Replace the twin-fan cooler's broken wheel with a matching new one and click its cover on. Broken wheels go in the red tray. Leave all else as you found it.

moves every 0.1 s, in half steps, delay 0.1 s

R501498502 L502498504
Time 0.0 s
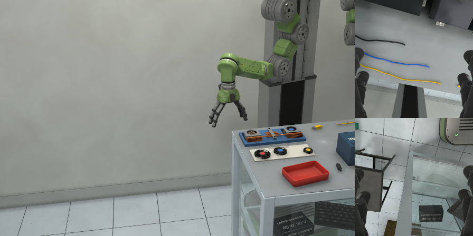C526 R545715675500600500595500532126t518426647i518574647m482574647r482426647e604673720 L687671613500600500405500467126t518574647i518426647m482426647r482574647e692627688

B500498499
B500492496
B500483491
R496502502 B500474487
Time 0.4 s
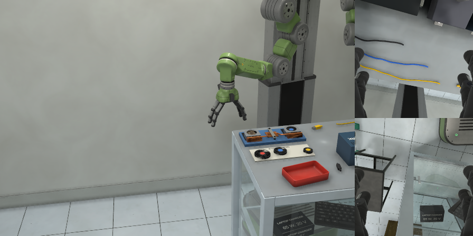C526 R543715675499600500595500532126t518426647i518574647m482574647r482426647e602673719 L685671612500600500405500468126t518574647i518426647m482426647r482574647e690627687

B500466483
B500458480
B499452476
B499448474
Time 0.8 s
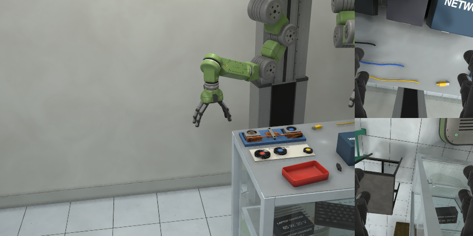C526 R524715675500600500596500527126t518426647i518574647m482574647r482426647e588673717 L662671605500600500404500473126t518574647i518426647m482426647r482574647e674627681

B499445472
B499443471
B499442471
B499442471
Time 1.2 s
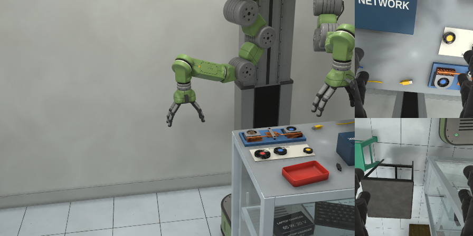C526 R495715679500600500598500519126t518426647i518574647m482574647r482426647e563673715 L626671597500600500402500481126t518574647i518426647m482426647r482574647e646627672

B499443471
B499446473
B499450475
B499456478
